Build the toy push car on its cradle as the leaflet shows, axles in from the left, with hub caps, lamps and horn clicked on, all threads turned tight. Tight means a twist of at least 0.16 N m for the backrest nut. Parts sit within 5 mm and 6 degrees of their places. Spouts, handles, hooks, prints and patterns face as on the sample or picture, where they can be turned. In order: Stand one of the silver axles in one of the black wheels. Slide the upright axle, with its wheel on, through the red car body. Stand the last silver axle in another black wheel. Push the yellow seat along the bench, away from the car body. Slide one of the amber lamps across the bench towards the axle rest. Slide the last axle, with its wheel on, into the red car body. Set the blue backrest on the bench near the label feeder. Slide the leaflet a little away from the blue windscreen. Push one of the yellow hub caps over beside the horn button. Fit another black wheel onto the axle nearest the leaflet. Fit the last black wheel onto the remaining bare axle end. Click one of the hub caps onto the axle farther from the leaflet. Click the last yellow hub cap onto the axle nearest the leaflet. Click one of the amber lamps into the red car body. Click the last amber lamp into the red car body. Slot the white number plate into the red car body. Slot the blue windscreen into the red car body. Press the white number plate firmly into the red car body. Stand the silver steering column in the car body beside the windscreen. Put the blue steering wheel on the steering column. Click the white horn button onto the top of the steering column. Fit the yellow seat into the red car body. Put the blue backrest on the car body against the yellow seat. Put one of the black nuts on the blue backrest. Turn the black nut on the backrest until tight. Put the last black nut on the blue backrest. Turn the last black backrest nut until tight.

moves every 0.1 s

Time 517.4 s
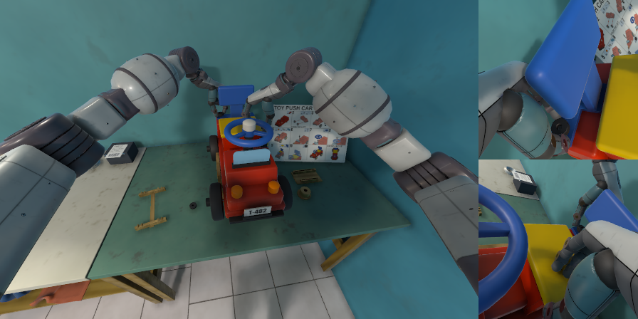C542 R522580394498600502419497559051t521522653i534594655m509594655e625579317 L483586433505600496434501425013t521464653i523418654m509444588e410555320 E491541

Lt498486497i502515497
Li504515496
Lt497485496i505515496
Lt497484497i506515496
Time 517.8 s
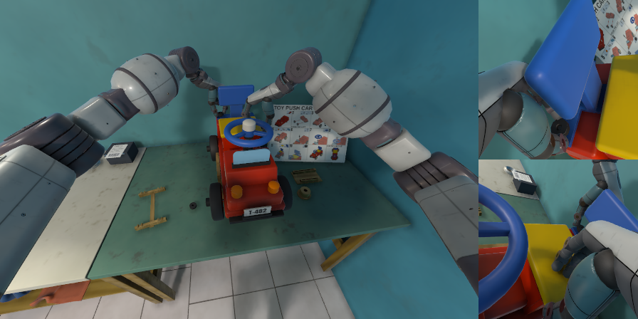C542 R522580394498600502419497559052t521522653i534594654m509594654e625579317 L483586433505600496434501425011t518464653i525419655m509444588e410555320 E491541

Lt497483497i506516496
Lt498482498i505517496
Lt499482498i503517496
Lt501482498i500517496
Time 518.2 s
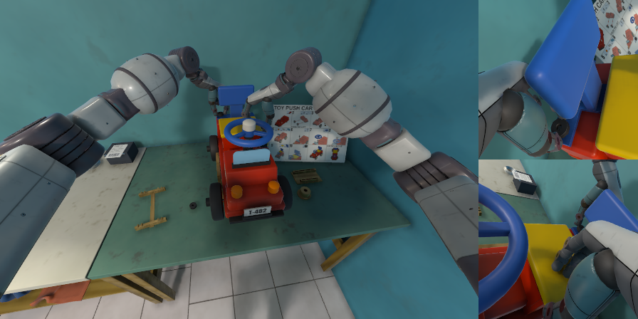C542 R522580394498600502419497559052t521522653i534594654m509594654e625579317 L483586433505600496434500425004t508459653i536424655m509444588e410554320 E491541

Li498516496
Lt497499500i504501500
Lt495502500i505498499
Lt497503500i503497499
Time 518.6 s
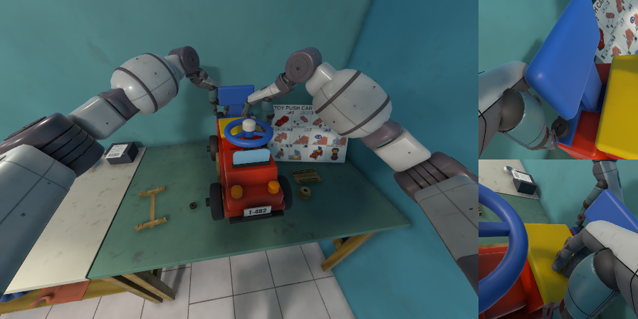C542 R522580394498600502419497559052t521522653i534594654m509594654e625579317 L483586433505600496434500425001t502457653i541426655m509444588e410554320 E491541

Rm500499501 Lt503507500i497493500
Ri500501501 Lt512510500i489491500
Lt518510500i484491500
Lt516506500i486495500
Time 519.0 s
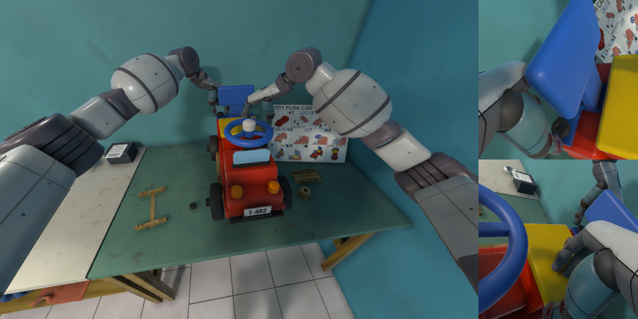C542 R522580394498600502419497559051t521522653i534594655m509594655e625579317 L483586433505600496434501425014t512465654i532417654m509444588e410555320 E491541

Lt510498499i492503499
Lt504489498i497511498
Lt502484497i500516497
Lt499486497i502515497
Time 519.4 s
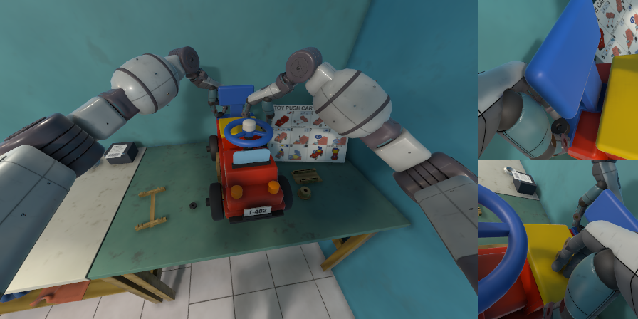C542 R522580394497600502419497559051t521522653i534594655m509594655e625579317 L483586433505600496434501425012t521464653i523418654m509444588e410555320 E491541

Lt498486497
Rm500499500 Lt497486496i505515496
Lt497485497i505515496
Ri500502500 Lt497483497i506516496
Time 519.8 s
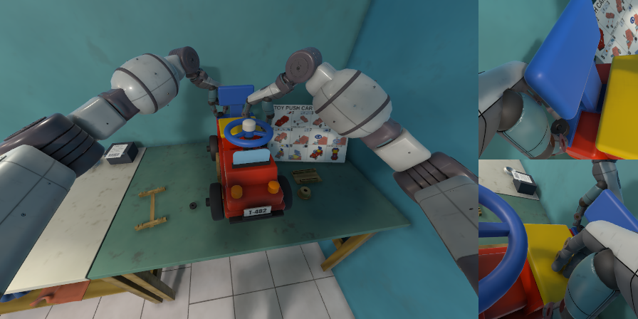C542 R522580394497600502419497559051t521522653i534594655m509594655e625579317 L483586433505600496434501425011t516463653i527420655m509444588e410555320 E491541

Lt497482497i505516496
Lt498482498i504517496
Lt500482498i502517496
Lt502483498
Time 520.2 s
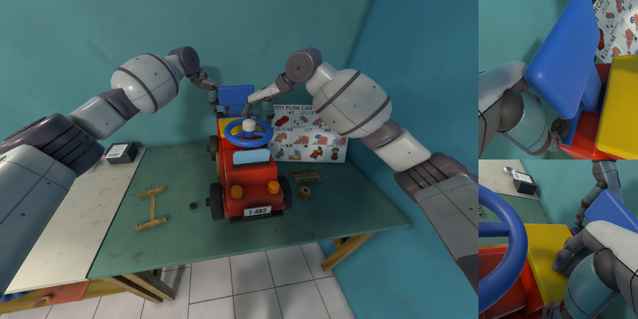C542 R522580394497600502419497559052t521522653i534594654m509594654e625579317 L483586433505600496434500425003t507458653i537425655m509444588e410554320 E491541

Lt496497500i503503500
Lt495501500i504499500
Lt496502500i504498500
Lt501505500i500495500
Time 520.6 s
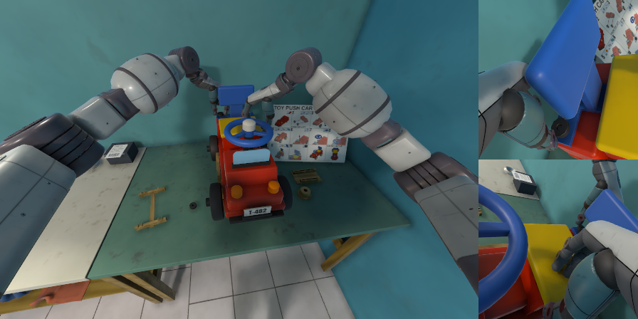C542 R522580394497600501419497559051t521522653i534594654m509594654e625579317 L483586433505600496434500425002t501457653i542426655m509444588e410554320 E491541

Lt509509500i493491500
Lt516510500i485490500
Lt517509500i483492500
Lt512502499i489499499
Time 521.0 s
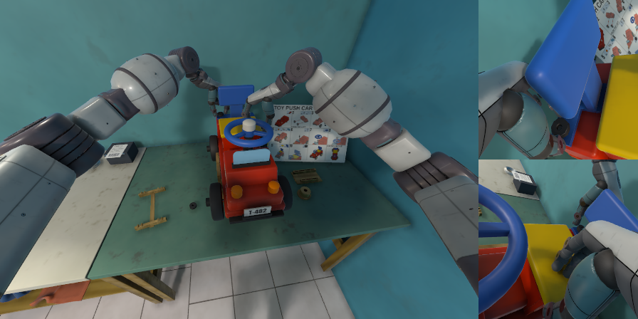C542 R522580394497600501419497559051t521522653i534594654m509594654e625579317 L483586433505600496434501425016t515466654i529415655m509444588e410555320 E491541

Lt506493498i495508498
Lt503485497i500515497
Lt499485497i502516497
Rm500499501 Lt498486497
